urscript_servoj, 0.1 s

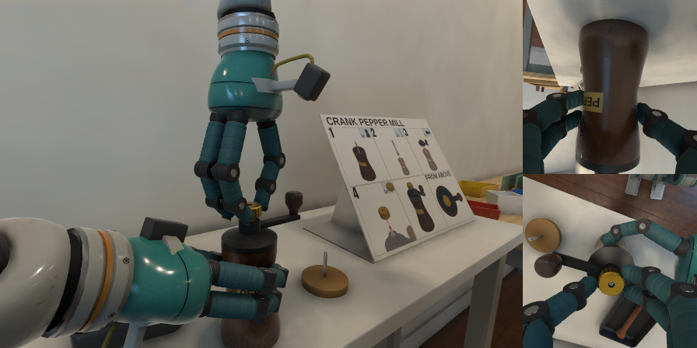R joints 113 79 -97 122 -74 76 140, 381 -229 155, 0 0 -100, -20 98 0, 25, tips 0 -21 146, 12 20 147, -12 22 146. L joints 70 25 -74 103 -135 25 112, 379 -223 75, 14 -90 -40, 99 16 -1, 47, tips 0 32 145, 12 -31 146, -12 -33 146. Torso joints 479. Base. Camera 177 -62 231, 73 -66 -17, -67 -74 0
servoj([1.9762, 1.3752, -1.6997, 2.1341, -1.2874, 1.3237, 2.4497]) # right
rq_move(204) # right
set_thumb([0.000, -0.021, 0.146]) # right
set_index([0.012, 0.020, 0.147]) # right
set_middle([-0.012, 0.022, 0.146]) # right
servoj([1.2246, 0.4431, -1.2851, 1.8033, -2.3607, 0.4362, 1.9518]) # left
rq_move(161) # left
set_thumb([0.000, 0.032, 0.145]) # left
set_index([0.012, -0.031, 0.146]) # left
set_middle([-0.012, -0.033, 0.146]) # left
set_torso([0.479])
set_base([0.000, 0.000, 0.0000])

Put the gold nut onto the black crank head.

servoj([1.9641, 1.3818, -1.6744, 2.1386, -1.2902, 1.3344, 1.9567]) # right
rq_move(187) # right
set_thumb([0.000, -0.026, 0.146]) # right
set_index([0.012, 0.025, 0.147]) # right
set_middle([-0.012, 0.024, 0.146]) # right
servoj([1.2230, 0.4450, -1.2799, 1.8096, -2.3702, 0.4416, 1.9521]) # left
rq_move(192) # left
set_thumb([0.000, 0.000, 0.134]) # left
set_index([0.012, -0.006, 0.140]) # left
set_middle([-0.012, -0.008, 0.139]) # left
set_torso([0.478])
